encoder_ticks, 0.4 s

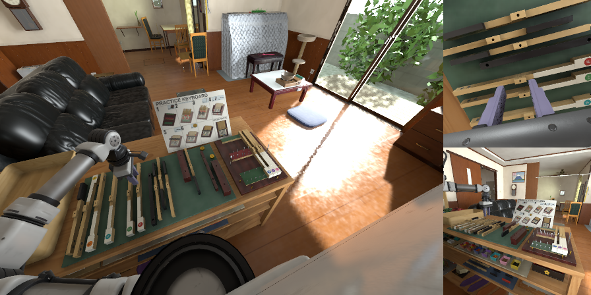R joints -74 88 90 104 91 90 61, 701 188 126, 0 -1 -100, -100 0 0, 38. Torso joints 639. Base. Camera 245 -29 671, 65 -25 -72, -37 -93 0
1201,3053,3072,3233,3088,3074,2737,38,639,0,0,2048

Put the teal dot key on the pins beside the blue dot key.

1144,3048,3090,3102,3096,3054,2924,38,638,0,0,2048
